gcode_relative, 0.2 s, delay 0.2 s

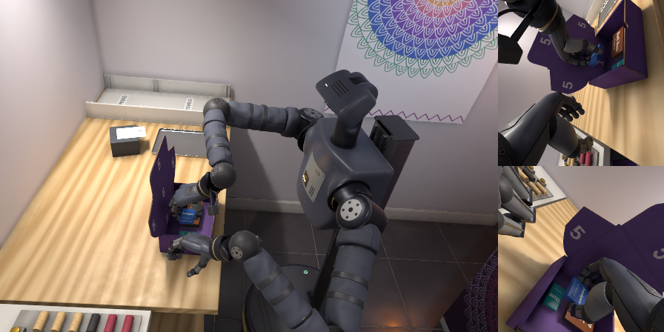R 520 13 965, -2 -17 -98, 98 -21 2, 41, tips 15 17 124, 22 73 126, 5 72 125, -12 68 121, -27 68 109. L 538 201 975, 51 9 -85, -47 86 -19, 45, tips 15 -17 124, 22 -77 125, 4 -77 126, -12 -78 122, -27 -80 109. Base. Camera 565 833 1834, -21 -75 -62, -98 20 9

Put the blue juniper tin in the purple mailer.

T1 G91 G1 X-0.1 Y0.2 Z-28.4 A0.0 B0.0 C0.0 S26.0
